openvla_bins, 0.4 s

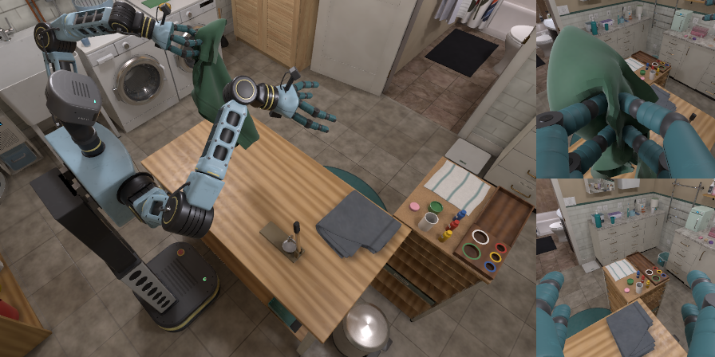R 133 -189 827, 90 4 43, 23 80 -56, 112, tips 19 -66 131, 19 66 131, -19 66 131, -19 -66 131. L -225 -417 1003, 90 23 36, 2 82 -57, 1, tips 19 -2 129, 19 -19 129, -19 -14 132, -19 3 131. Base. Camera 1334, 1 -57 -82

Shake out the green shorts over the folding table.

131 127 130 128 128 128 255 128 128 128 128 128 128 128 128 128 128 128 128 152 165 186 128 128 128 0 128 128 128 128 128 128 128 128 128 128 128 128 128 128 128
